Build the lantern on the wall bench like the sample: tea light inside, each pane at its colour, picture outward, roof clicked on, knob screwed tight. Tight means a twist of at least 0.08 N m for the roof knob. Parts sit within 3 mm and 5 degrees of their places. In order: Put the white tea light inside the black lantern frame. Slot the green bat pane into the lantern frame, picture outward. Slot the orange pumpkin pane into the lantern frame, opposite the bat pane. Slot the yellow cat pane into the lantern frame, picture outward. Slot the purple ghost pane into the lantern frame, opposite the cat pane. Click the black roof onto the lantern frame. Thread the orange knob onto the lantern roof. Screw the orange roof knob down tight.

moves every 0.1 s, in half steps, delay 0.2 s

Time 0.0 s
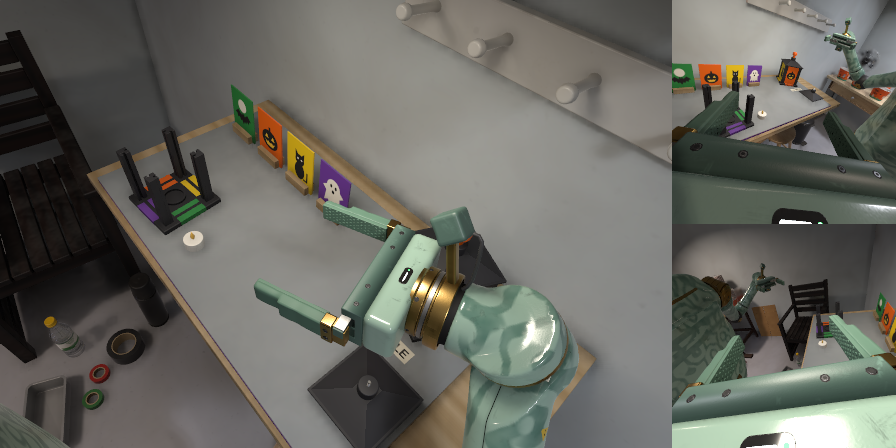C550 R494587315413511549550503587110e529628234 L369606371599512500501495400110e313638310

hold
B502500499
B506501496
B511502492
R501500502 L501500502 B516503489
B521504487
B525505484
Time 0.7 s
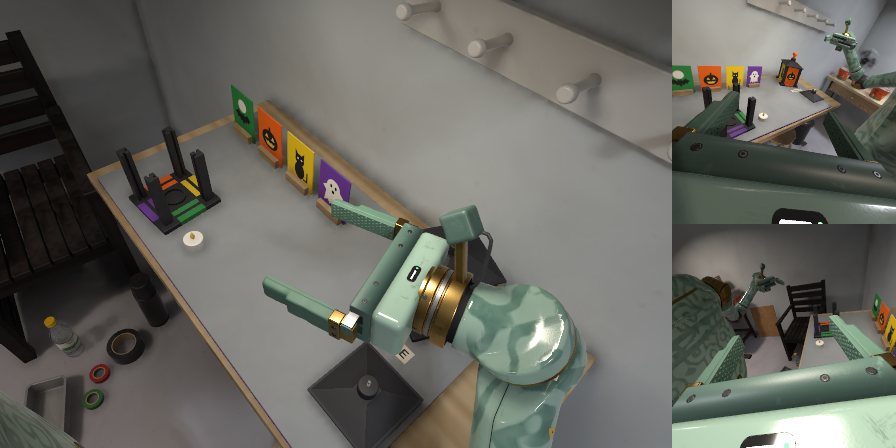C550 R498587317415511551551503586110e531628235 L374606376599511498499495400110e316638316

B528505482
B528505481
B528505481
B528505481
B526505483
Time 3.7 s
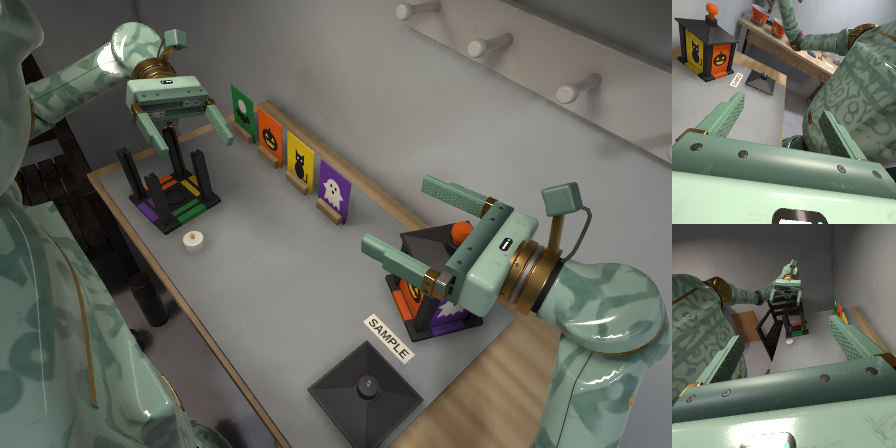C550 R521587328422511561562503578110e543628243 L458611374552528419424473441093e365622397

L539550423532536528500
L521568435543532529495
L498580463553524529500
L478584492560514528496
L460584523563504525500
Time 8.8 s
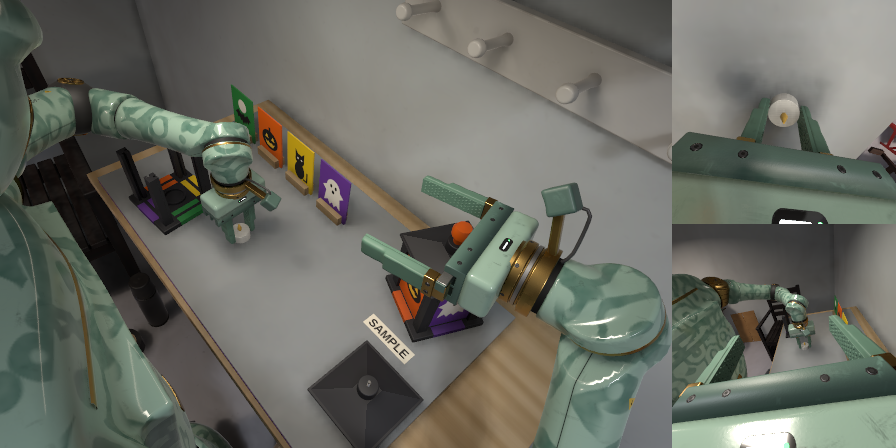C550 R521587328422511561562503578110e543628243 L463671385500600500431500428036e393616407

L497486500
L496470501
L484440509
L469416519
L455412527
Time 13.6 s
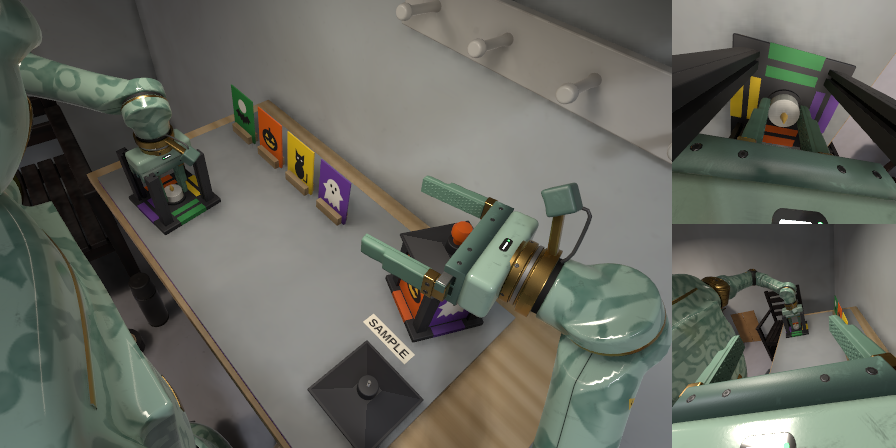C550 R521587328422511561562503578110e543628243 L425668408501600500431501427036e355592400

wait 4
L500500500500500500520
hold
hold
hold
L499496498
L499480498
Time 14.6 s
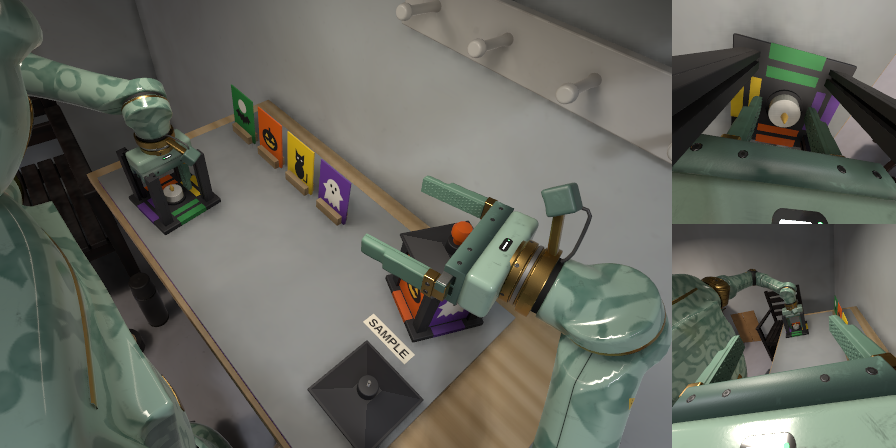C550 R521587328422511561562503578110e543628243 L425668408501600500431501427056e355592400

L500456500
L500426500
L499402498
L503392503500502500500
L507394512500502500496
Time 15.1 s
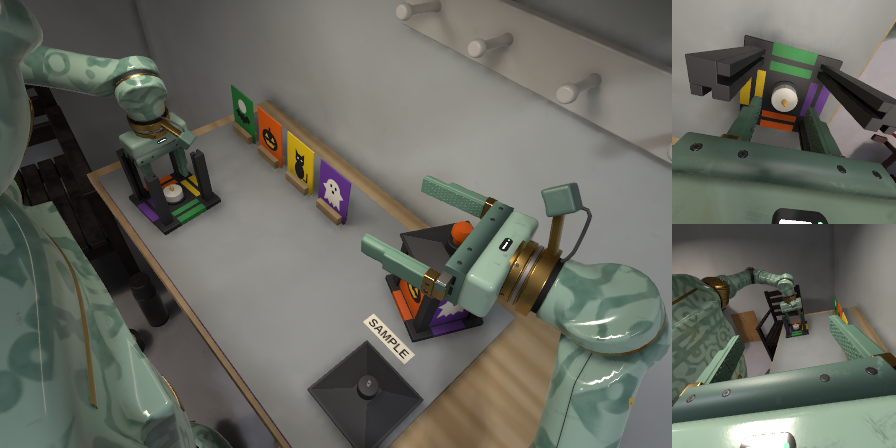C550 R521587328422511561562503579110e543628243 L425650408501600500431501427056e353588399

L519420539498502501500
L535452570498504501496
L547478591498504501500
L551492598500504500496
L550496597502506499500
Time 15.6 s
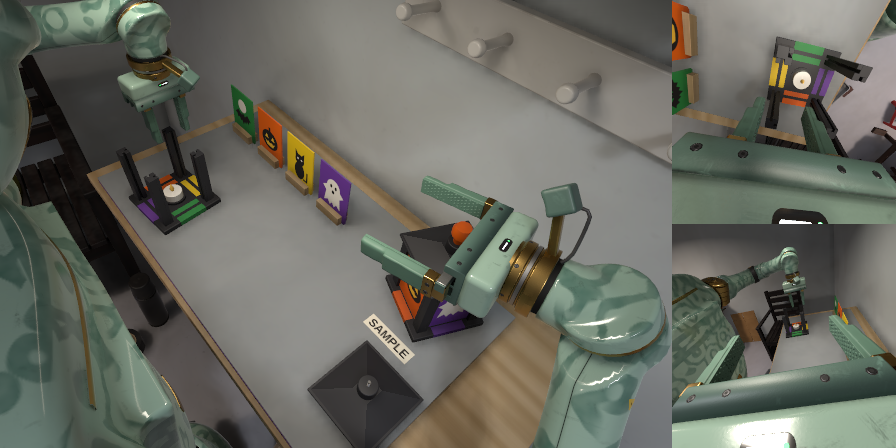C550 R521587328422511561562503578110e543628243 L432634422501600499429500429048e362591405

L550498599503506500496
L550498599501506502500
L551498601503506500497
L551500601
L548506598503504500500
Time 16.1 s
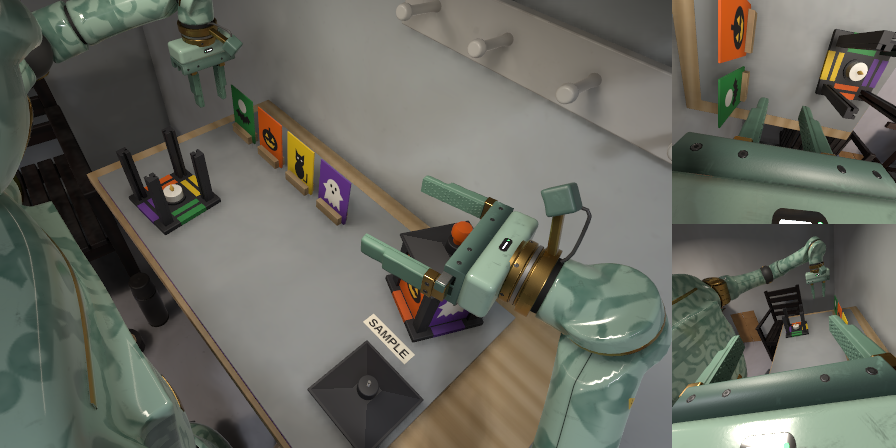C550 R521587328422511561562503578110e543628243 L446633449500600499426499433037e385592412

L537516576503504500500
L521528547
L509524524
L502510509503502500500
hold
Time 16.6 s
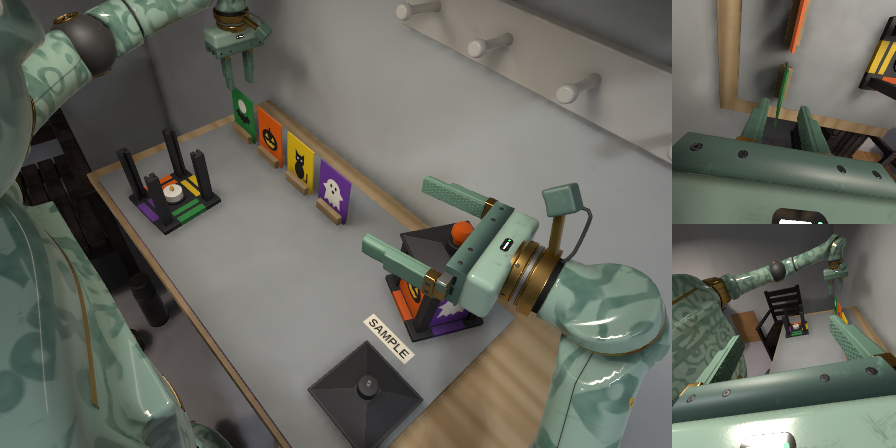C550 R521587328422511561562503578110e543628243 L454638466500600499424499435037e406591413

hold
L497508500
L494520500503498500500
L494538500
L494554500
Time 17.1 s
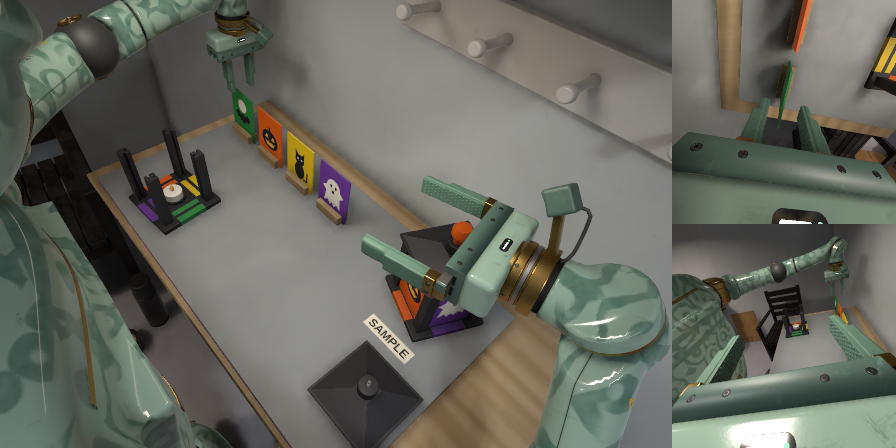C550 R521587328422511561562503578110e543628243 L454642466500600501424500435037e405592413

L499546498
L499528498
L499512498
L499504498500500500463
L500500500
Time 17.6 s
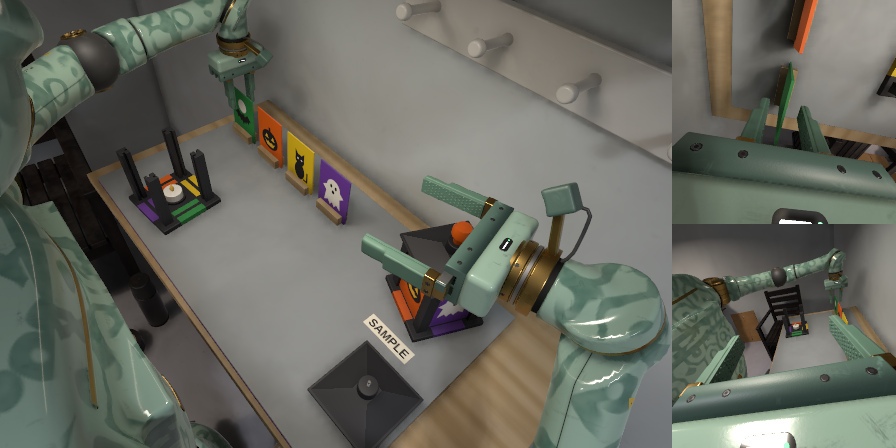C550 R521587328422511561562503578110e543628243 L453650466500600501424500435037e404597412

hold
hold
L500496500
L500484500
L500466500
L500434497502498499500
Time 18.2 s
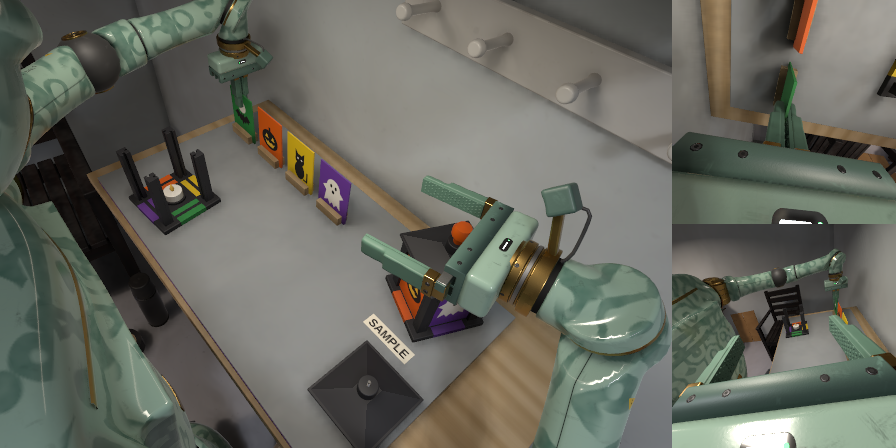C550 R521587328422511561562503578110e543628243 L453649466499600500424500435002e405597412

L498404494502496499500
L494392487500492500500
L492394475498484501500e482440500
L486414452498466501500e459454501
L479436429498448501500e439472499
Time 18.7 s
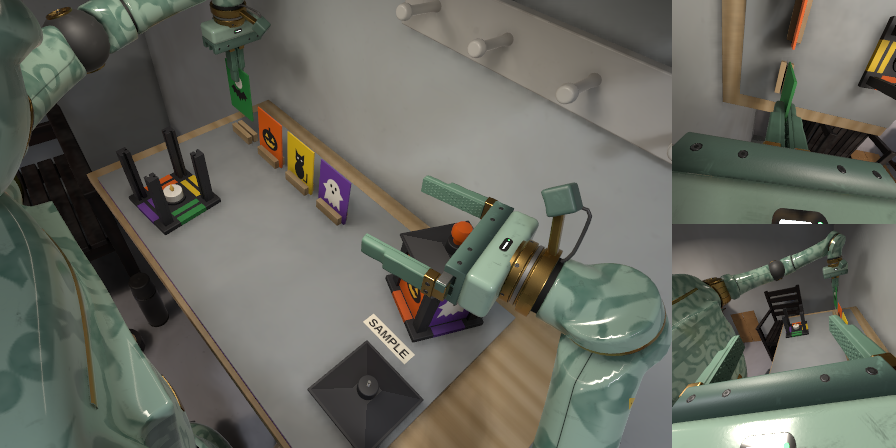C550 R521587328422511561562503579110e543628243 L453628464500600501428501431002e401584413

L475462414497438500500e428490495
L472482408497434500500e428498492
L473492405497432500500
L473494405498434501500
L474494407497434503500
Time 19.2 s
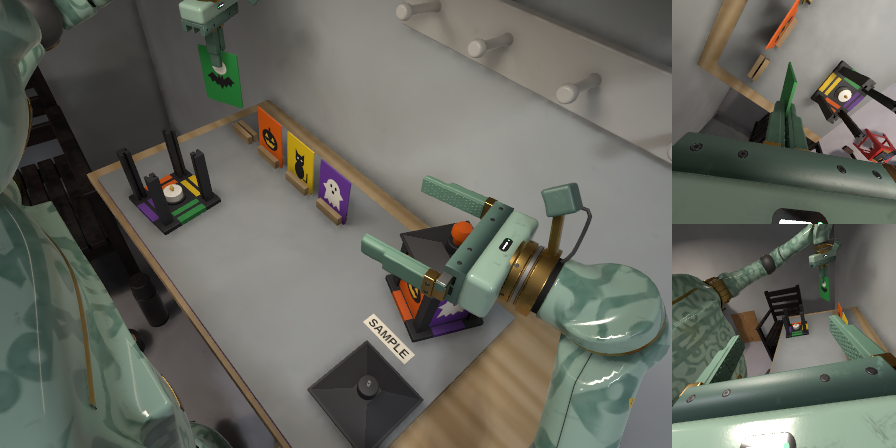C550 R521587328422511561562503579110e543628243 L447615444500600502473502404002e383581412

L474494407496432501500
L474496407497432500500
L471498407498432501500
L471498407498432501500
L475500411498436501500
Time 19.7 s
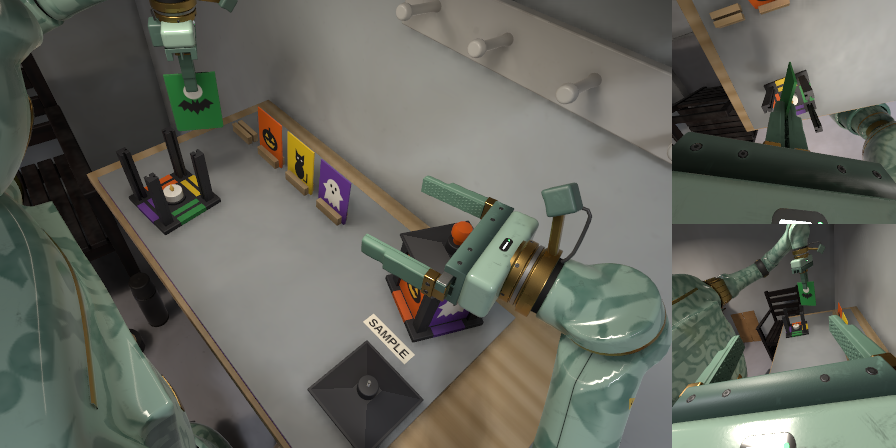C550 R521587328422511561562503579110e543628243 L440614418500600501536501407002e371584409

L480500433498452501500
L488500461498472501500
L496500483498486501500
hold
hold
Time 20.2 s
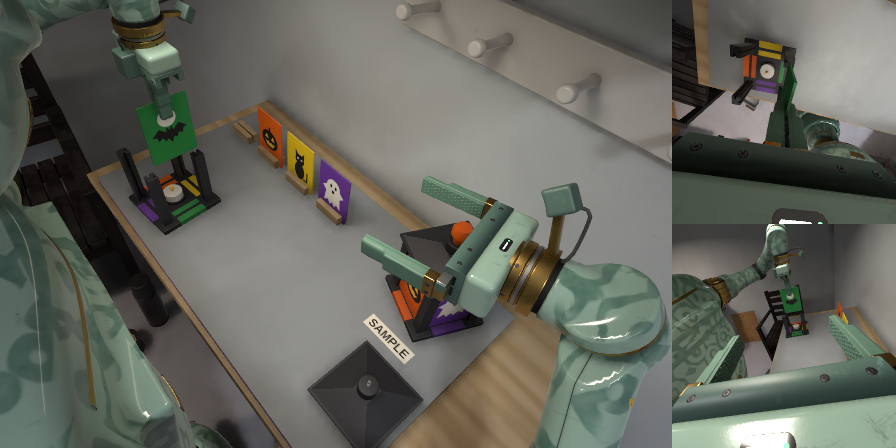C550 R521587328422511561562503579110e543628243 L434614401499600500572501431002e368586407

hold
L499500498
L496502495500500497500
L495504494
L494504492500500497500
L496506495
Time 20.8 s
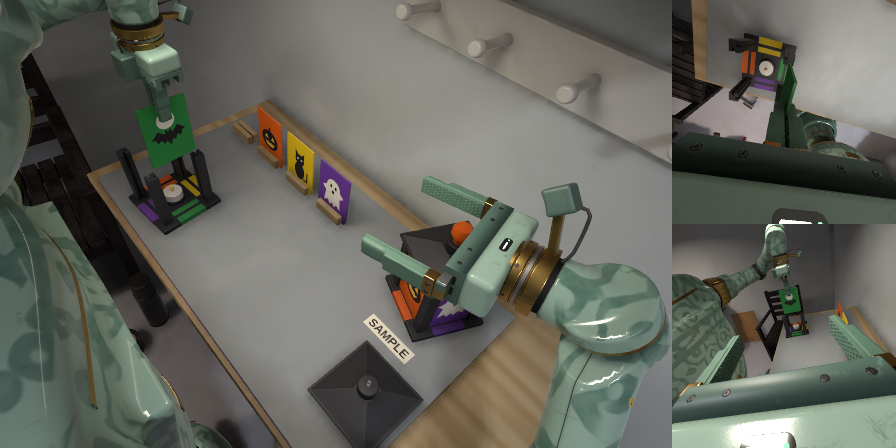C550 R521587328422511561562503579110e543628243 L434614400500600500573500431002e367586407

L499510498
L500510500
L500510500
L499510498
L499510498
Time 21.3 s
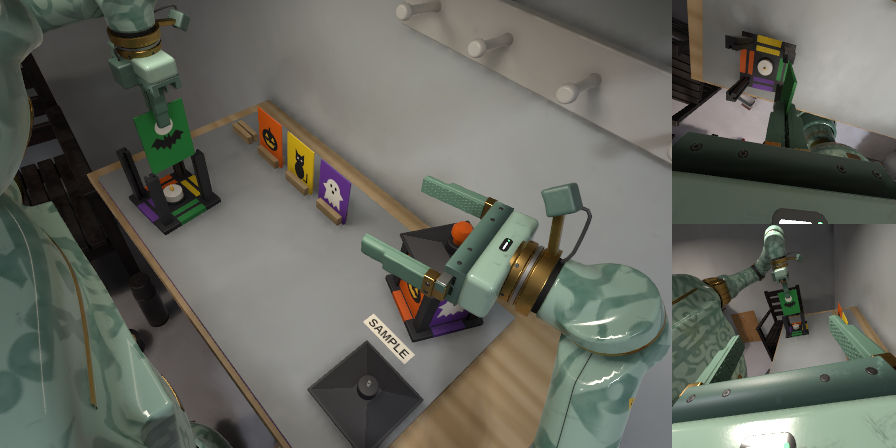C550 R521587328422511561562503578110e543628243 L434617400501600500573499431002e365587406

hold
hold
hold
L500518500
L500542500
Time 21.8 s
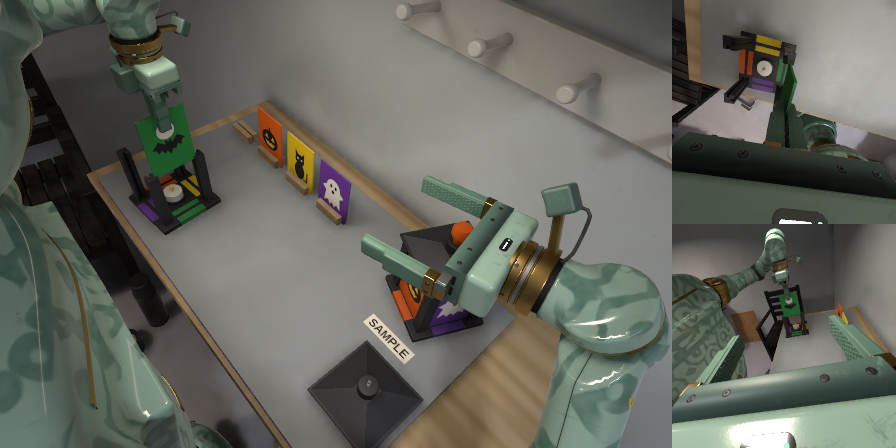C550 R521587328422511561562503578110e543628243 L434618399501600500573499431002e365587406

L499570498
L499594498502500499500
L499594498
L500580500
L500552500
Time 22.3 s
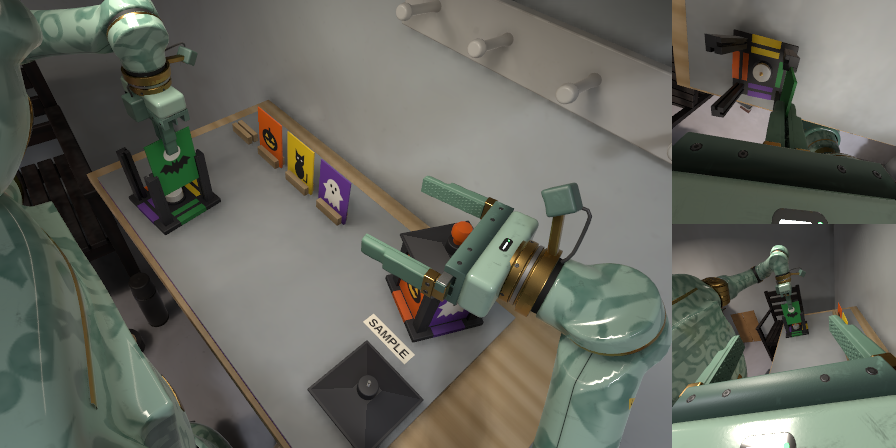C550 R521587328422511561562503578110e543628243 L434637399501600500573500431002e361591404

L500526500
L499510498
L499502498500500500528
L500500500
hold
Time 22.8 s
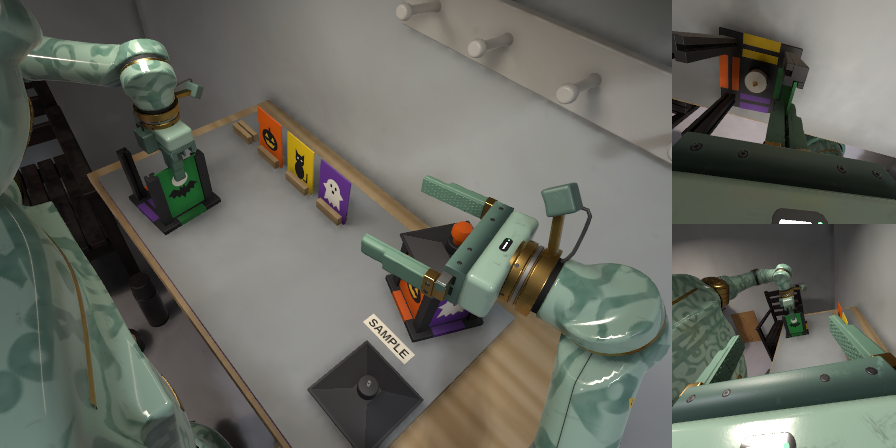C550 R521587328422511561562503578110e543628243 L434647399501600501573499431023e360593404

hold
hold
hold
L499486498
L501468502500496500500
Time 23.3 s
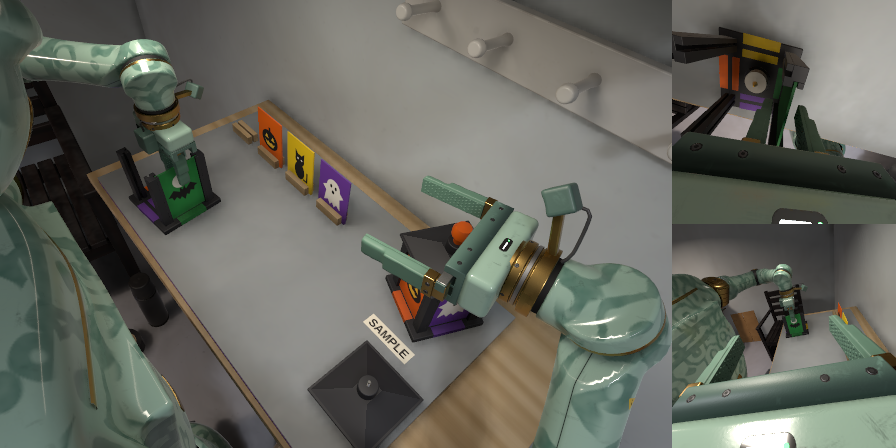C550 R521587328422511561562503578110e543628243 L434647399501600500573499431030e361593404

L515446518500482500500
L532434538500466500500
L546454555498448501500
L554482567498438501503
L556496570501436502500
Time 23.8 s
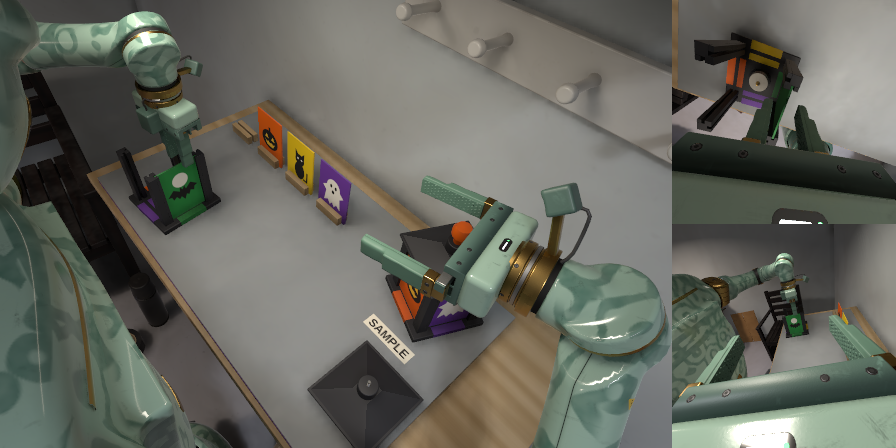C550 R521587328422511561562503578110e543628243 L439635405501600500584499446030e368594407

L558498572501434502500
L559498570500434500500
L559500570500434500500e568498513
L558500572501434502500e569484510
L559500573503432500503e572482508
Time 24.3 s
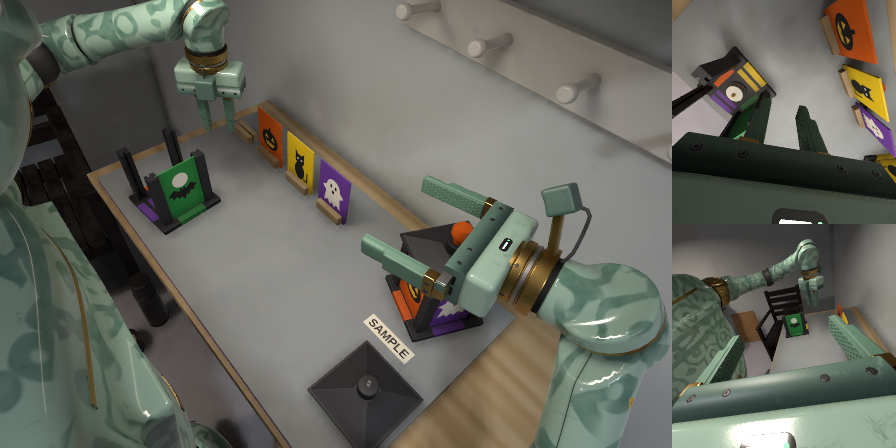C550 R521587328422511561562503578110e543628243 L456634427500600498599500512033e387596412

L559506573503432500500e575486502
L555514569503438500500e577490498
L536520546503460500500
L517524520503482500500
L504516507
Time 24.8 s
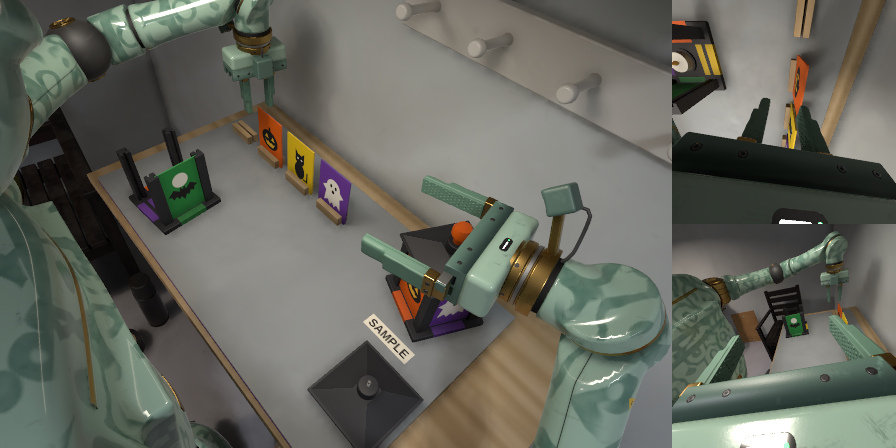C550 R521587328422511561562503578110e543628243 L470636443500600499579501561036e407593412

L500504503502498499500
hold
L499500498
hold
L498508501
L500520503
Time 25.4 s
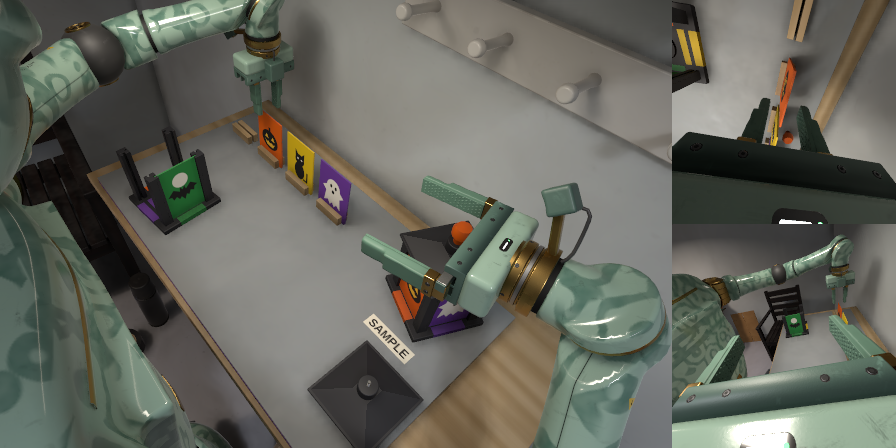C550 R521587328422511561562503578110e543628243 L471638445500600499576500565036e407594412

L500538503503500500500
L498552501
L499544498
L500526500
L500512500
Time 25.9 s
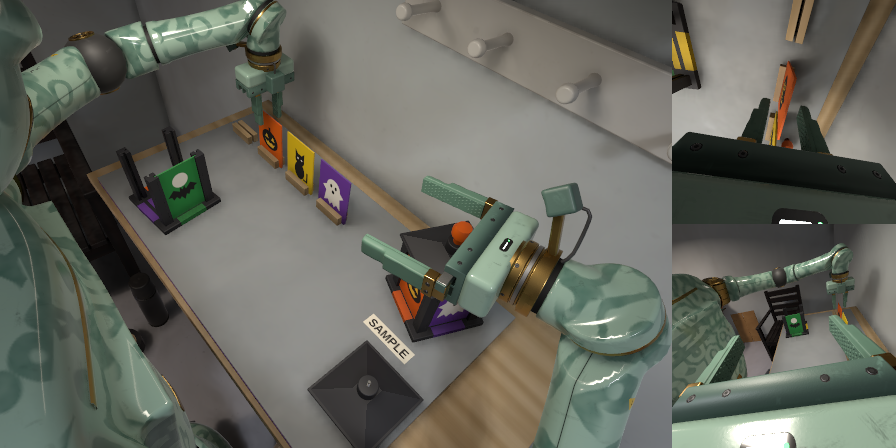C550 R521587328422511561562503578110e543628243 L471648446500600500576500565036e407599411

L499504498500500500464
hold
hold
L500498500
L500496500
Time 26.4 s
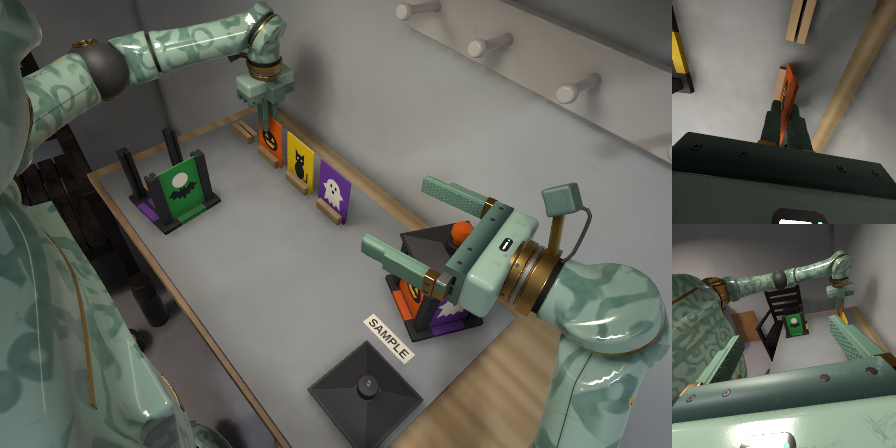C550 R521587328422511561562503578110e543628243 L471651446500600500576500565002e407600411

L500480500
L497456497500502500500
L486428493502510499500
L472410485500522497500
L447414471497540500500
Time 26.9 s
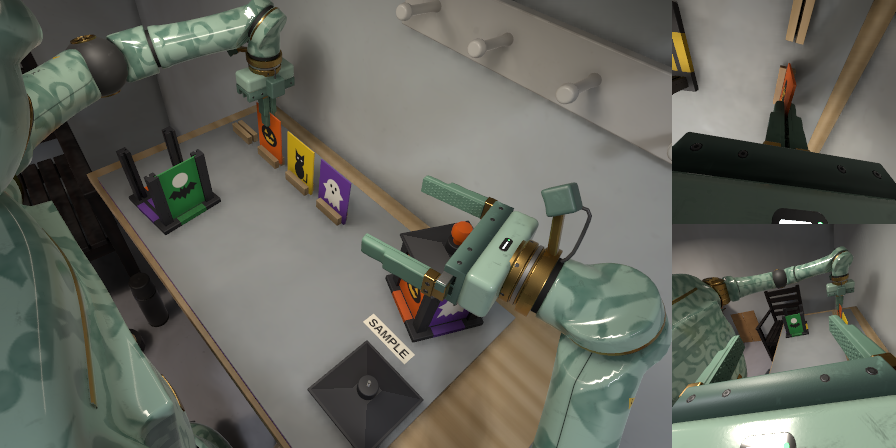C550 R521587328422511561562503578110e543628243 L470641445500600501578499563002e406595412

L427426462498556501500
L418436459498562501500
L416442456498564501500
L415448454498566501500
L412454454497568500500
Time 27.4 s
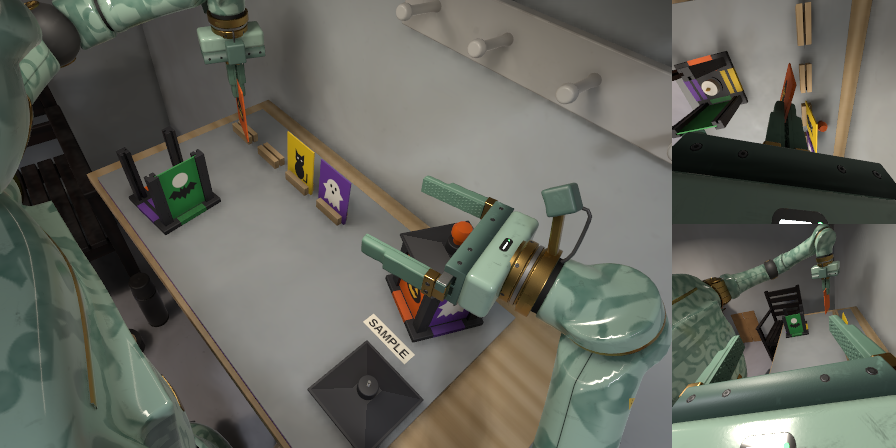C550 R521587328422510561562503579110e543628243 L452621436501600501598499518002e385585412

L410468452497568500500
L412482454498568501500
L412492454498568501500
L414498457498566501500
L432500466498552501500
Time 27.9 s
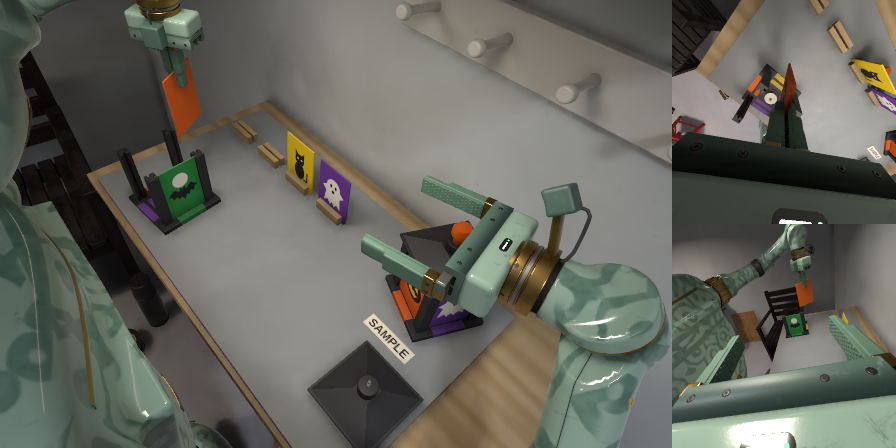C550 R521587328422510561562503579110e543628243 L428614423501600501589500455002e361582404

L457500476498534501500
L480500488500518500500
L495498497500506500500
L499498498
hold
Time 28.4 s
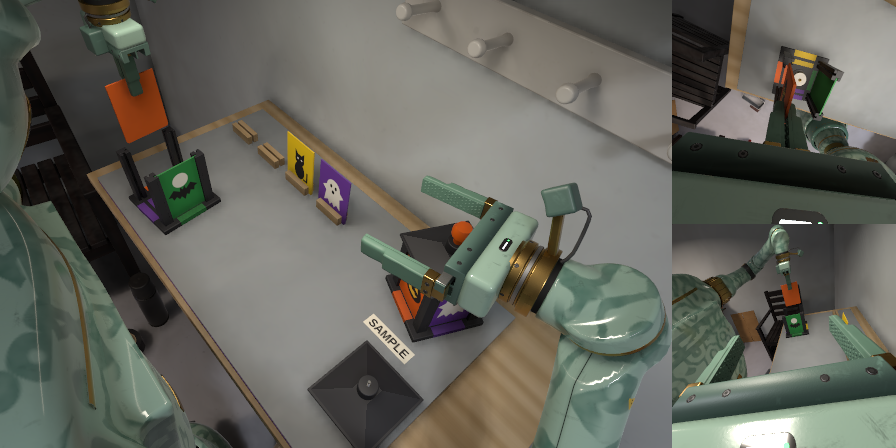C550 R521587328422511561562503578110e543628243 L417614418500600500573500431002e351584398

hold
L496502498
L493504495
L492506494
L493506495
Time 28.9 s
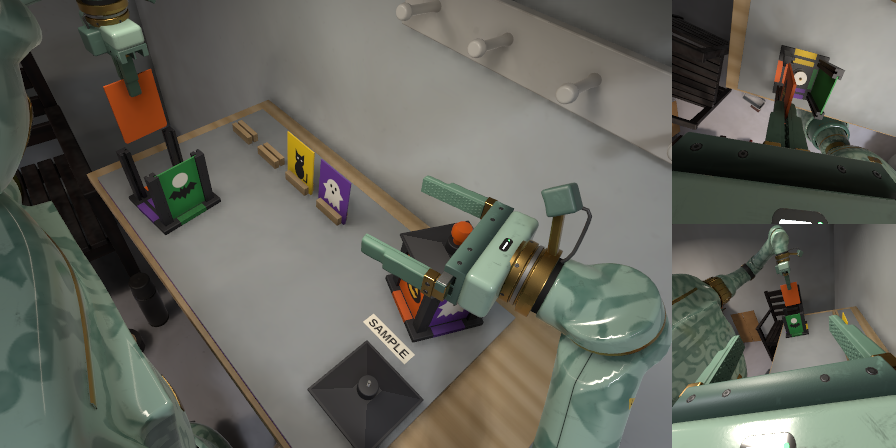C550 R521587328422511561562503579110e543628243 L416614418500600500573500431002e351584397

L496508498
L500510500
L500510500
L499510498
L499510498
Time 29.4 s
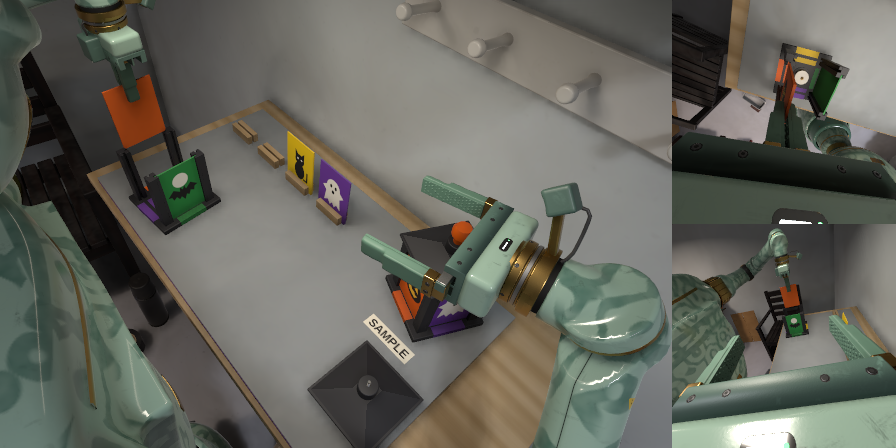C550 R521587328422511561562503578110e543628243 L416617417500600500573500431002e349584396

L500508500
hold
hold
hold
L499518498
L499542498501498502500
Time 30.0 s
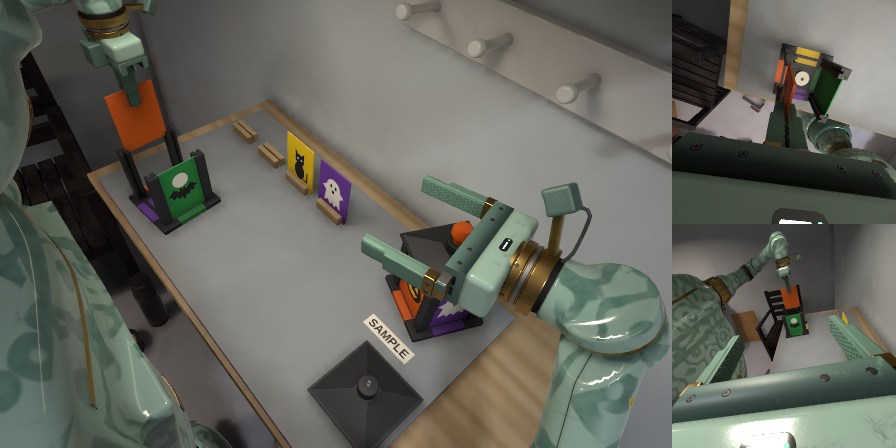C550 R521587328422511561562503578110e543628243 L416619417500600500573500431002e349584396

L499570498
L500592500
L500596500
L499582498
L499554498
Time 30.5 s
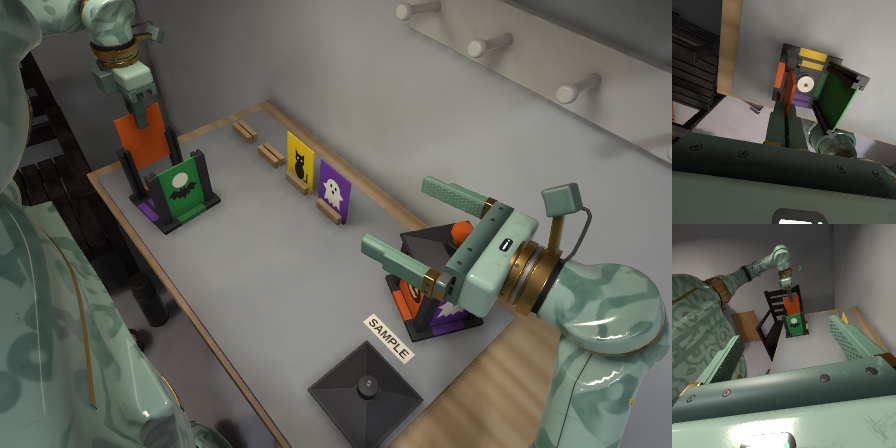C550 R521587328422511561562503578110e543628243 L416639417499600500573501432002e347586395

L500526500
L500510500
L499504498500500500528
hold
hold
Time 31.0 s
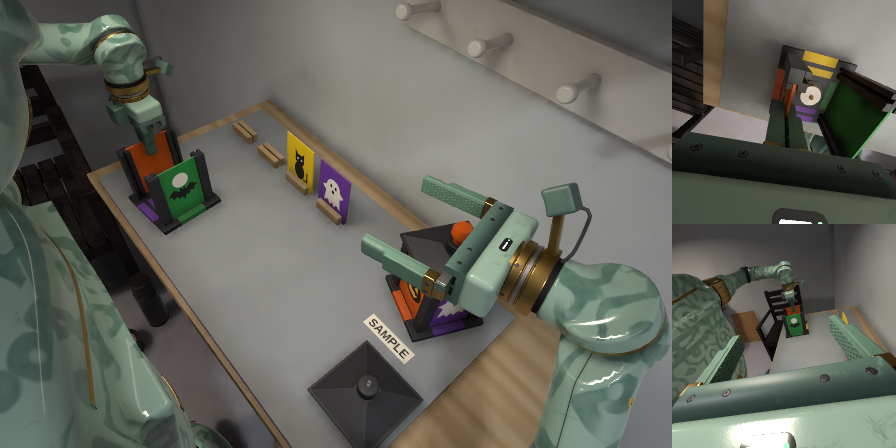C550 R521587328422511561562503578110e543628243 L416647417500600500573500432002e347586394

L500498500
hold
hold
L500476500
L507452499500496500500
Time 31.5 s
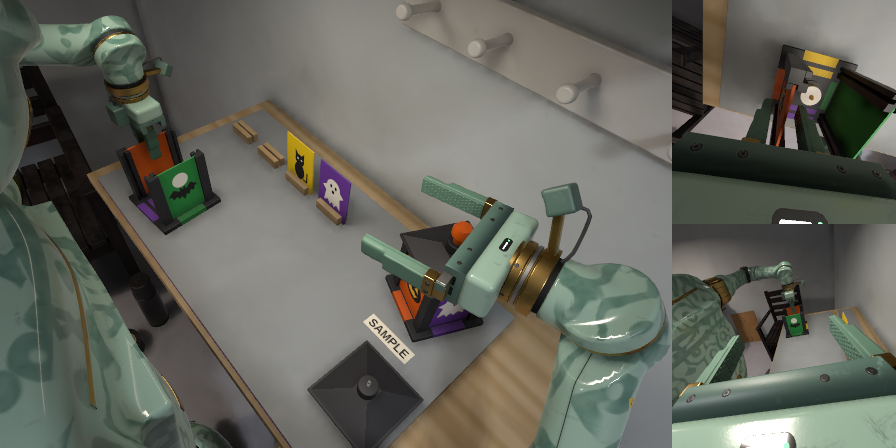C550 R521587328422511561562503578110e543628243 L416647417500600500573500432030e347586394

L537440503500480500500
L567444509500462500500
L591464509500448500500
L603488510500442500503e595494554
L608496511500438500500e600492547
